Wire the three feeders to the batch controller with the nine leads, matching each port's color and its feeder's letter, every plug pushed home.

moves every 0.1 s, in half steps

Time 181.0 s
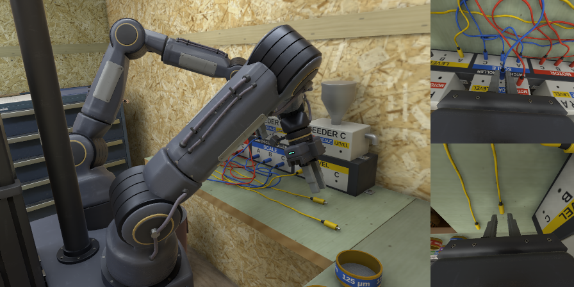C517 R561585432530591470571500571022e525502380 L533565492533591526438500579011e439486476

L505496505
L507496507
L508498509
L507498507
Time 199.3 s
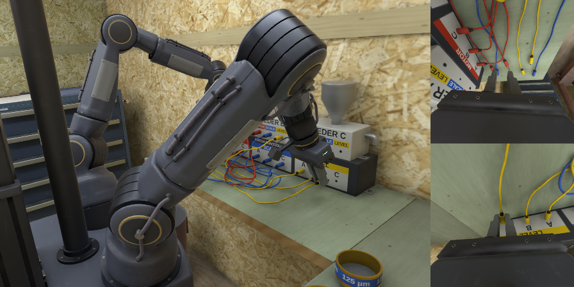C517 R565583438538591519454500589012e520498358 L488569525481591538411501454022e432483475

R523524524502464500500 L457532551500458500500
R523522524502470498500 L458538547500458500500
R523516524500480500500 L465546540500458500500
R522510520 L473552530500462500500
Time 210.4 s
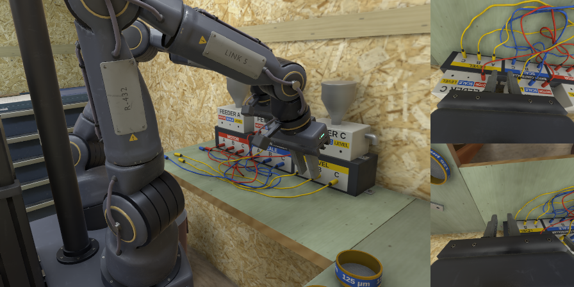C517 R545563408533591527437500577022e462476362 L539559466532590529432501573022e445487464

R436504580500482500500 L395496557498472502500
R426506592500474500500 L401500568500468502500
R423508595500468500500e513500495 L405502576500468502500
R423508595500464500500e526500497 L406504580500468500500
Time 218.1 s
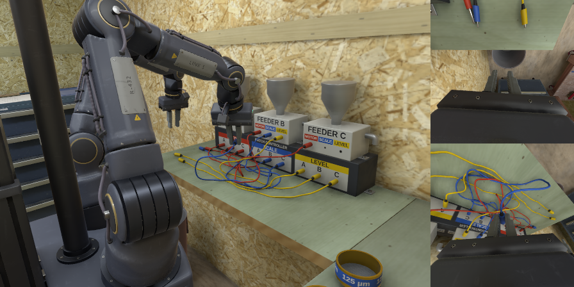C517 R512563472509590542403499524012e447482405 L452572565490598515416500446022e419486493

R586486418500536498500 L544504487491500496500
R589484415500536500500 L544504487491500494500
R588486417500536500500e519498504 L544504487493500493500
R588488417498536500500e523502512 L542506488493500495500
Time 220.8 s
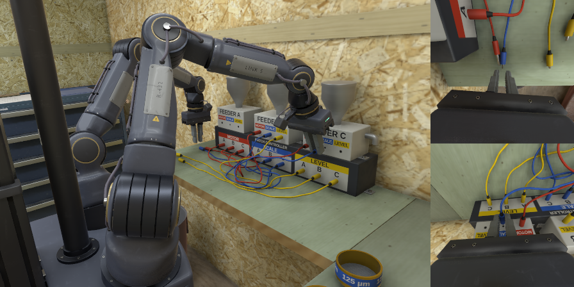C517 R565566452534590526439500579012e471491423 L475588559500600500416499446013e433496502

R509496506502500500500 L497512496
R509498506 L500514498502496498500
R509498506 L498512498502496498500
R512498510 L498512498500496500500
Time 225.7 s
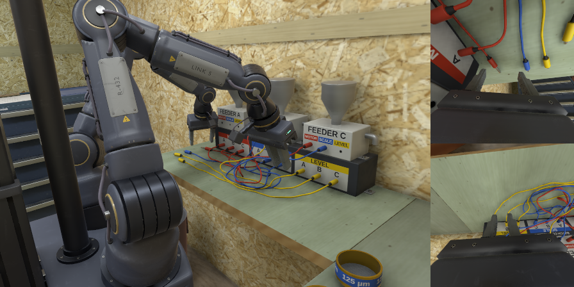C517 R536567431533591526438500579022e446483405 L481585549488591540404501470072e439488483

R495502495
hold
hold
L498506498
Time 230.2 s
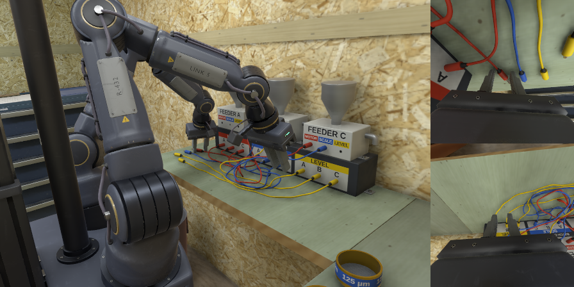C517 R536568430533591526438500579022e445483405 L478593547486591540406500466034e441489482

L500498500500462500500
L500498500500462500500
L500498498500462500500
L498498498500464500500
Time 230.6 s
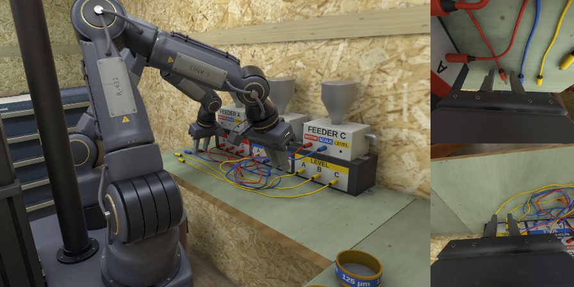C517 R536568430533591526438500579022e445483405 L478593547476591535418500442034e447493482

L498498498502476500500
hold
hold
hold
L500502500498500500500
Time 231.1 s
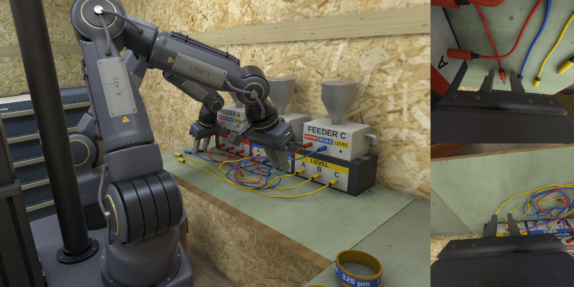C517 R536568430533591526438500579022e445483405 L478593547473590533423501436034e449494482

L498504500498500500466
hold
hold
hold
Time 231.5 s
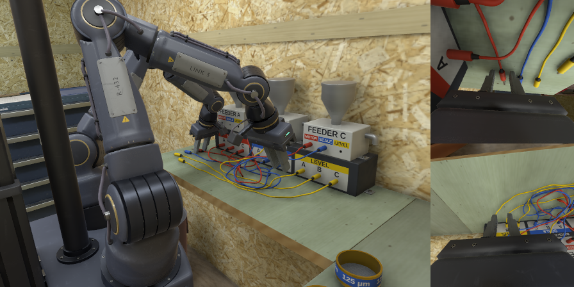C517 R536568430533591526438500579022e445483405 L478593547473591533423500436025e449494482

hold
hold
hold
hold
L498486498
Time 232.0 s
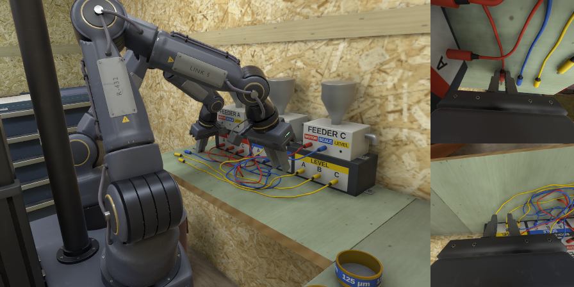C517 R536568430533591526438500579022e445483405 L478593547473591533423500436012e449494482

L497470496500502500500
L496460493500512500500
L496462489500524500500
L493464487500536500500
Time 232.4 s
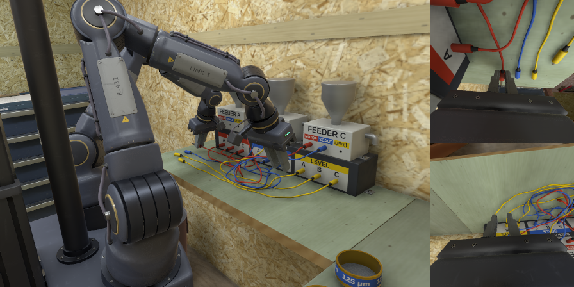C517 R536568430533591526438500579022e445483405 L477587546476591534418500443012e444490481

L493464483500540500500
L492466481500542500500
L492466479500542500500
L494468479500542500500
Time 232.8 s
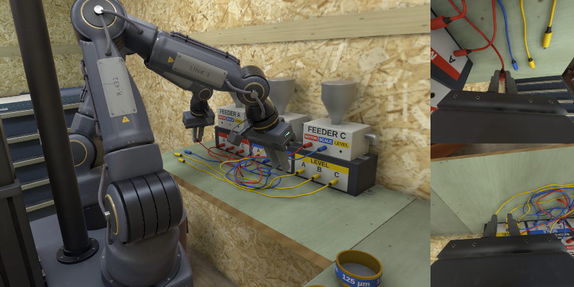C517 R536568430533591526438500579022e445483405 L476580543487591540405500469012e432484478

L494468479500542500500
L496468478500540500500
L496468478500540500500
L497468476500542500500
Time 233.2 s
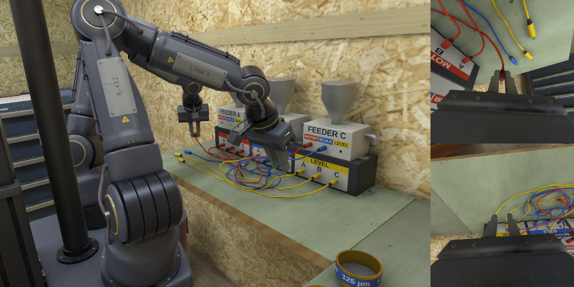C517 R536568430533591526438500579022e445483405 L475574538499591542400500498012e419480478

L497468476500542500500
L501468475500542500500
L503470475500540500500
L512470477500542500500
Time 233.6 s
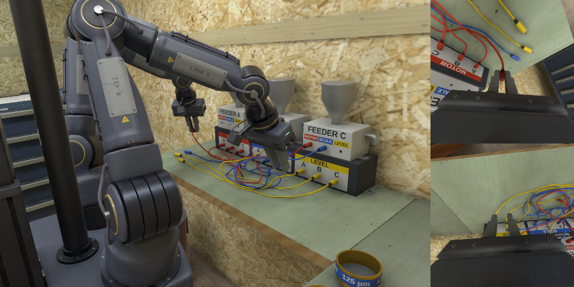C517 R536568430533591526438500579022e445483405 L475568534511591541404500527012e407478478

L519472482500542500500
L529482494500542500500
L534492506500542500500
L536500515500542500500
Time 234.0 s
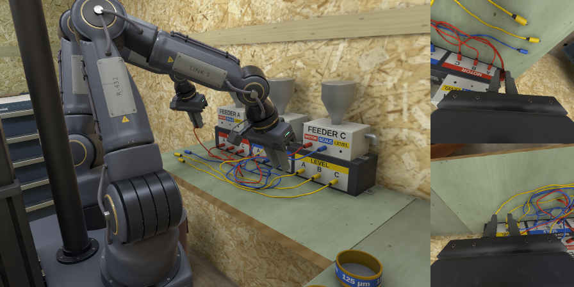C517 R536568430533591526438500579022e445483405 L481564532523591535416500555012e404478479

L534502518500540500500
L532504518500540498500
L530506518500536500500
L528506519502526500500
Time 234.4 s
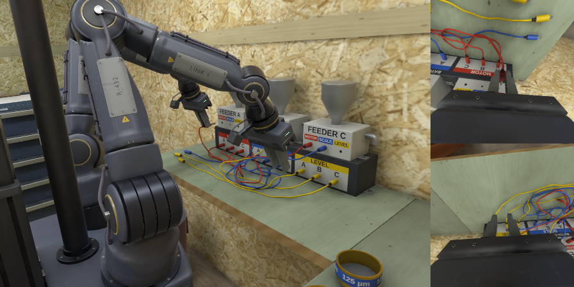C517 R536568430533591526438500579022e445483405 L488565537532591527434500575012e408480483

L526506517
L516502509500504498500
hold
hold
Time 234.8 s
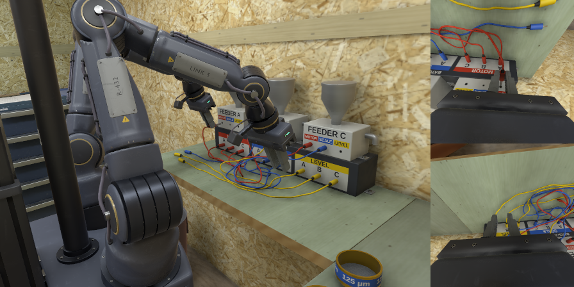C517 R536568430533591526438500579022e445483405 L491567539534591526439501579012e411481485

hold
L502494500
L504492501
L507494503
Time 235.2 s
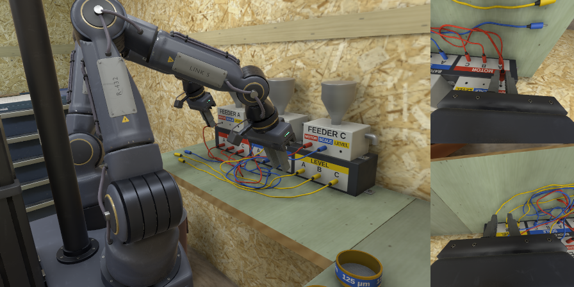C517 R536568430533591526438500579022e445483405 L492566539534591526439501579012e412481485

L507498505
L509498506
L509498506
L514498511502500500500
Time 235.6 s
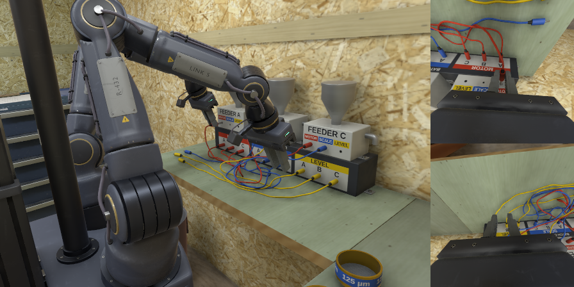C517 R536568430533591526438500579022e445483405 L494566541533591525439501579012e414482486

L519498515
L522496516
L519496515502500498500
L519496515
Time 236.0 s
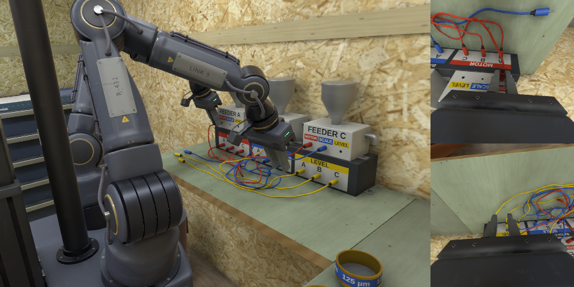C517 R536568430533591526438500579022e445483405 L497566544533591526439500579012e418483488

L519494513503500495500
hold
R500500500 L512494508
L507496505504500497500
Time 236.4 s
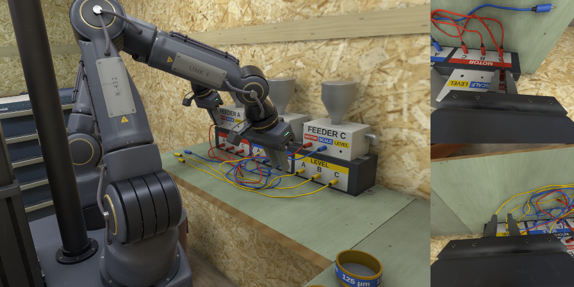C517 R535568430533591526438500579022e445483405 L498566544533591525439500579011e419484488

L502496502504500497511
L502496500502500498500
hold
hold
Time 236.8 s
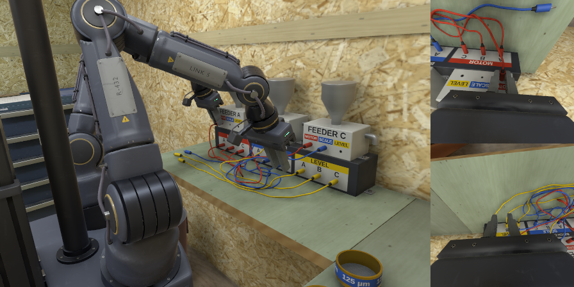C517 R536568430533591526438500579022e446483405 L499565545534591526439500579020e419483488

hold
hold
L498498498
hold
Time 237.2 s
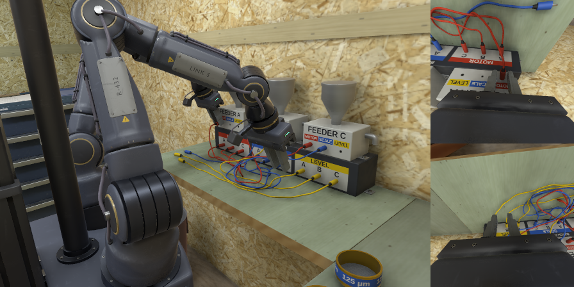C517 R536568430533591526438500579022e445483405 L499566545534590526439500579022e419483488

hold
L490486492
L478474484500498500500
L466470484500490500500
L461476489500482500500
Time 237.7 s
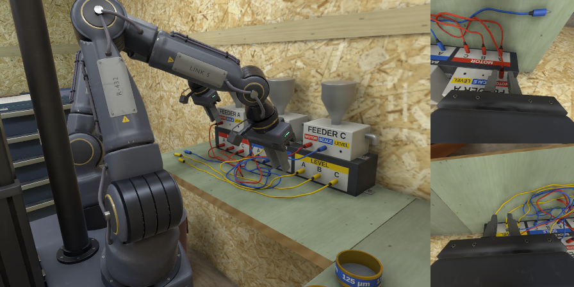C517 R536568430533591526438500579022e445483405 L495562543533590527437500577022e414482486

L455486497500472500500
R498498500500498500500 L451490500500464500500
R487498515500490500500 L449494502500458500500
R472498534502480500500 L450496504500458502500
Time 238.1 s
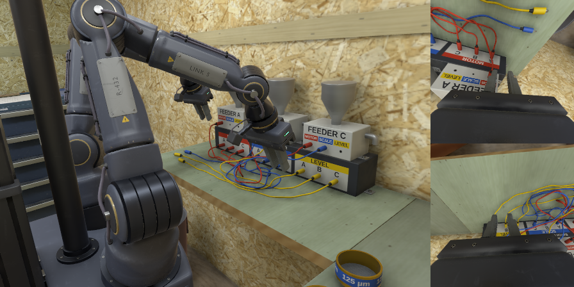C517 R535568432533591527436500577022e445482404 L486560543526590534420501560022e409480482

R452498558502470500500e485498487 L449498508500458502500
R437500576500464500500e481502487 L449502508500458500500
R430500587500460500500e482502491 L449504508500458500500
R426498592500458500500 L449504508500458500500
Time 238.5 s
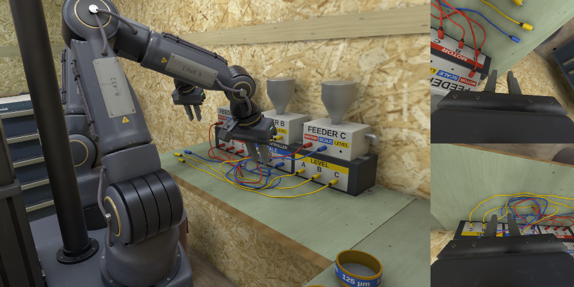C517 R523568446525591534420500560022e442482401 L475560545515590540406500534022e406479480

R426496590500458500500 L451504512500460500500
R426498588500458502500 L451508512500460500500
R424498590502458502500 L452510514500458500500
R426498590502458502500e503506516 L454512513500458502500
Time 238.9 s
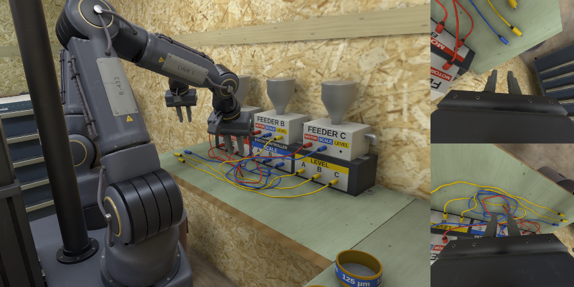C517 R508568465514591539406500534022e441482401 L465562547503591542400501505022e406478479

R424498590502458500500 L454514515500458502500
R424500590500458500500 L454514515500458500500
R426498588500458502500 L452512516500458500500
R426498588502458502500 L454512513500458500500
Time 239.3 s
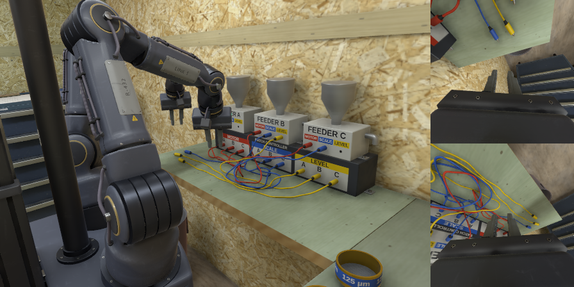C517 R493568484502591542400500504022e441485407 L456565551490591541403500476022e409479479

R426498588502458502500 L456514513500458500500
R425498586502458500500 L456514513500458500500
R427498586502458500500 L456514513500460502500
R427500586502458500500 L456514513500460502500
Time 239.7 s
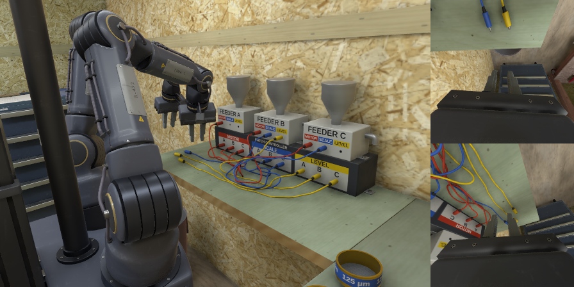C517 R477568503489591541403500474022e443489417 L446568554478591536415500448022e413480480

R429508583500460502500 L458512512500462500500
R434524578500460502500e498552570 L456512513500464500500
R448554557500458502500e501556569 L460512512500472500500
R468578533502460500500 L465512511500484500500
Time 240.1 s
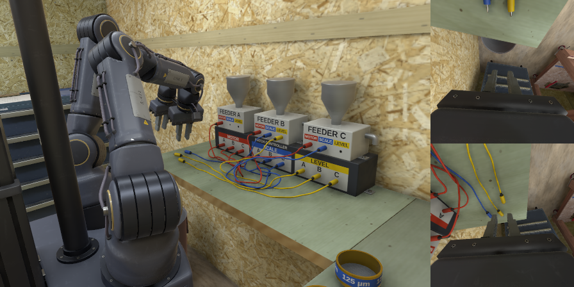C517 R464573518477591535415499447022e444499430 L438571557470591529430500429022e417481483

R486574511502470500500e510538541 L481506506
R496554501502482500500e498532529 L492500500
R499528496502492500500e495518515
Re499508506
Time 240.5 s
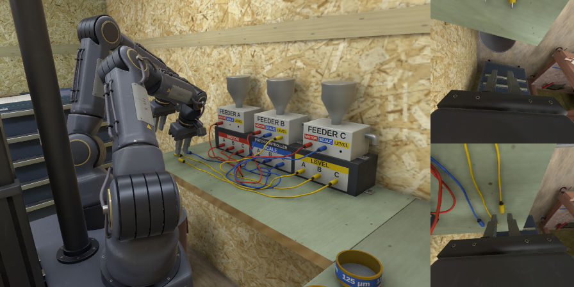C517 R462585520472591532424500435022e444505436 L435573558469591529432500427022e417481483

hold
hold
hold
hold
R501506496
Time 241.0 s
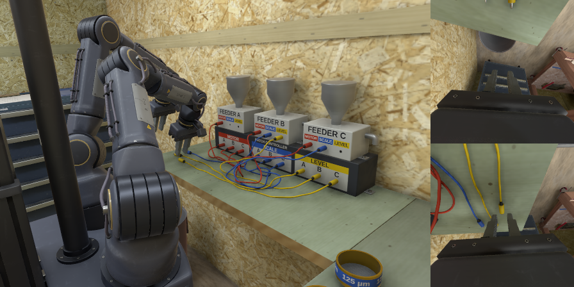C517 R462586520472591532424500435022e444505436 L435572558469591529432500427022e417481483

R501512496
R501518496500502500500
R500518498500504500500
R500518498
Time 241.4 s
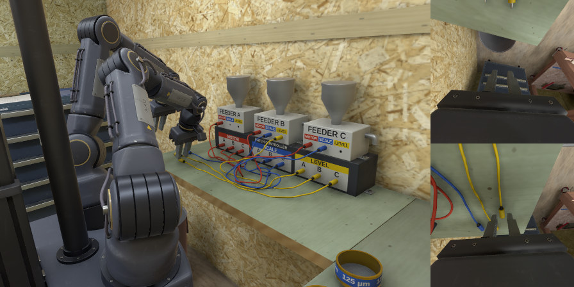C517 R463589520473591533423500436022e444506437 L435572558469591529432500427022e417481483

R500518498
R502518498
R500516498
R500510498
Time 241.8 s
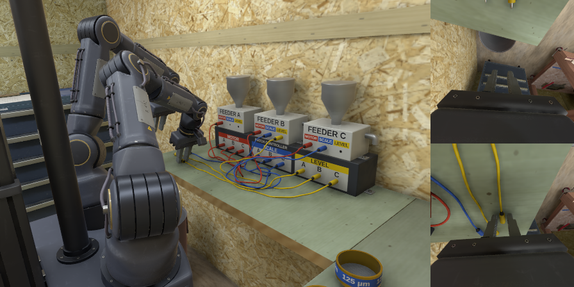C517 R463593520473591533423500436022e444508438 L435572558469591529432500427022e417481483

hold
hold
R500500498500500500478
hold
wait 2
